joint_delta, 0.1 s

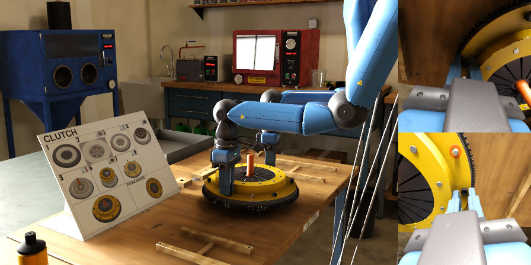R joints -9 -17 110 0 -92 26, 325 -177 900, 0 0 -100, -30 -95 0, 18. L joints -25 13 78 0 -91 -1, 477 34 903, 0 0 -100, -43 -90 0, 18. Torso joints 839. Base. Camera 516 1194 1343, 3 -97 -23, -100 -3 -1

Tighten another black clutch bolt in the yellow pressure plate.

R509501499500499198508 L505497503500500788508 B500500500
